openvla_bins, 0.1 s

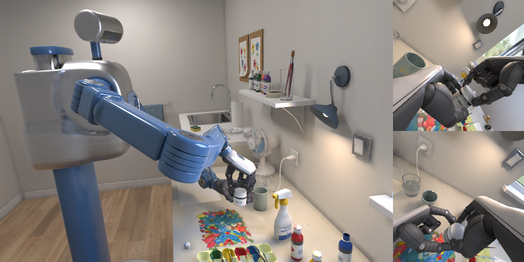R 195 261 1151, -3 96 28, 100 6 -8, 28, tips 19 33 176, 23 101 178, 9 64 89, -15 61 79, -31 60 72. L 194 305 1169, 5 28 -96, -100 7 -3, 49, tips 22 -31 176, 33 -103 178, 8 -101 178, -15 -61 80, -31 -60 72. Camera 754, -7 -96 -26

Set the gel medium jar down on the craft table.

128 128 128 128 128 128 23 128 128 128 128 128 128 128 128 128 128 128 128 128 128 128 128 127 128 128 128 128 65 127 140 132 129 122 130 128 122 130 128 128 128 128 128 128
